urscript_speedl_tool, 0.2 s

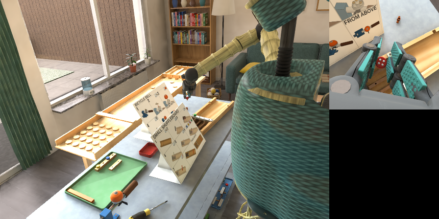R 97 678 1585, -12 79 61, 98 -1 20, 20. Base. Camera 928, -4 44 90, 100 8 0

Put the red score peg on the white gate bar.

speedl(in_tool([-0.079, 0.213, 0.182, 0.01, 0.14, -0.01]), a=5)
rq_move(255)
set_base([0.000, 0.000, 0.00])
